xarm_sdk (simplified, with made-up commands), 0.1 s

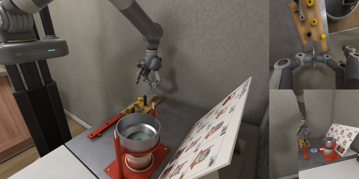R 428 498 109, -4 1 -100, -99 13 4, 3, tips 0 -16 157, 30 98 175, 0 11 159, -30 99 175. Base. Camera 943 -73 426, -69 59 -41, 67 74 -5
arm.set_servo_cartesian([427.7, 497.5, 108.7, 177.9, 0.2, -97.6])
arm.set_gripper_position(19)
arm.move_thumb(0.0, -15.5, 157.3)
arm.move_index(30.3, 98.4, 174.6)
arm.move_middle(0.0, 11.3, 159.1)
arm.move_ring(-30.3, 99.5, 174.6)
base.move(0.0, 0.0, 0.0)

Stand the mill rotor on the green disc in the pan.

arm.set_servo_cartesian([435.9, 486.5, 153.5, 177.9, 0.1, -102.1])
arm.set_gripper_position(0)
arm.move_thumb(0.0, -6.9, 152.4)
arm.move_index(30.3, 94.4, 176.6)
arm.move_middle(0.0, -1.6, 152.1)
arm.move_ring(-30.3, 97.5, 175.7)
base.move(-0.1, 0.0, 0.0)
